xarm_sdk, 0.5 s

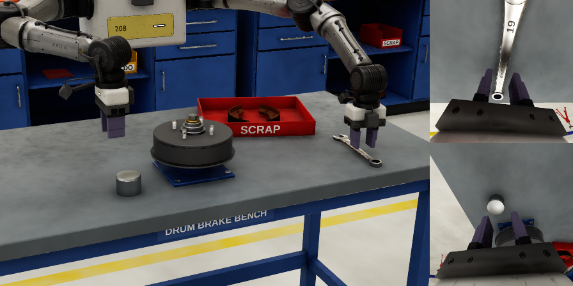R 638 -253 153, 0 0 -100, -100 0 0, 37. L 674 417 37, 1 0 -100, 18 98 1, 34. Base. Camera 2049 -641 682, -85 39 -36, 41 91 1
right.set_servo_cartesian([637.8, -252.8, 152.9, 179.8, 0.1, -90.3])
right.set_gripper_position(335)
left.set_servo_cartesian([674.3, 417.1, 37.1, 179.7, 0.3, 169.5])
left.set_gripper_position(305)
base.move(0.0, 0.0, 0.0)

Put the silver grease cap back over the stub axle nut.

right.set_servo_cartesian([660.0, -227.6, 91.4, 179.8, 0.1, -90.3])
right.set_gripper_position(670)
left.set_servo_cartesian([642.6, 417.7, 117.9, 179.4, 0.3, 137.7])
